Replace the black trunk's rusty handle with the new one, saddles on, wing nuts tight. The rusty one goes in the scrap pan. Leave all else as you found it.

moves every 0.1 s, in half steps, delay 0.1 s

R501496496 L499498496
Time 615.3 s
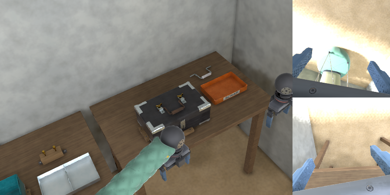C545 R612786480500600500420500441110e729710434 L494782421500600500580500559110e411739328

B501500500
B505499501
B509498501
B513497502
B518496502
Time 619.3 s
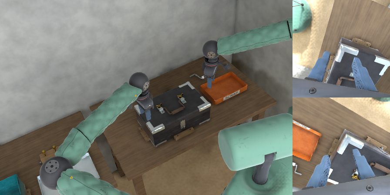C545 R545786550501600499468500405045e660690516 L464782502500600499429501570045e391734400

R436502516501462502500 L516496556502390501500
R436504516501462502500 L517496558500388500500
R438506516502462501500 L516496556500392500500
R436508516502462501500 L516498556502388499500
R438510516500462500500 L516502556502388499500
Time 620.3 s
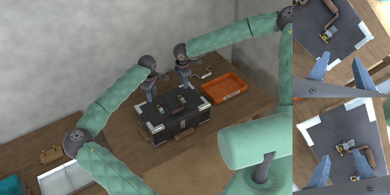C545 R512795561500600499536499407045e625690529 L473786536500600499475499403045e411728425

R473528506502484499500 L514542550502398499500
R480528502501490502500 L513554544500410500500
R489524499501494502500 L508556529500440500500
R498520499 L506554515502466501500
R499512496 L501540504502486501500
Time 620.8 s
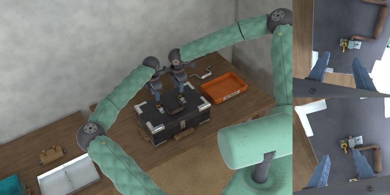C545 R507803562500600500545500411045e619693532 L475801546500600500543500410045e418734433

R499506496 L501524498500496500500
hold
hold
L499498496
hold
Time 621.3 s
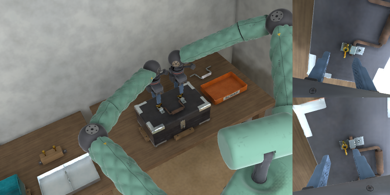C545 R507804562500600500544500410045e618693532 L476804547500600500545500411045e419736433

hold
hold
R500496494 L501494496
R500494494 L500492494
hold
R499494496
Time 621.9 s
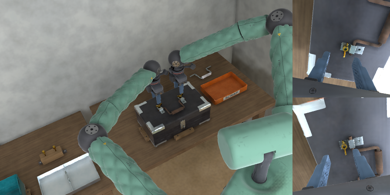C545 R507804562500600500544500410045e619693532 L475804546500600500545500411045e418736433

hold
hold
R473518522500498500500 L476518524
R451540545 L455540546
R460546534 L464548535
R483538507 L486540508
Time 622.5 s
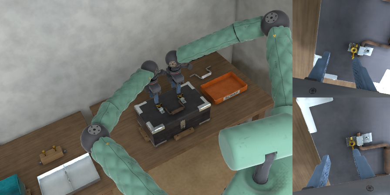C545 R501810568500600500545500411045e609698535 L470810552500600499545499411045e421741436

R504516470 L504518472
R514498448 L514496448
R535490461 L536488460
R554492486 L555492488
R553498524 L553496524
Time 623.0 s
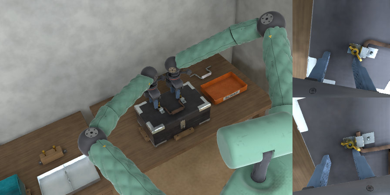C545 R505814562499600501545501411044e616697534 L474814547500600500545500411045e419741434

R533500549 L535500548
R491500548 L492500546
R456498527 L453498526
R439496490 L437496491
R445494460 L443496460
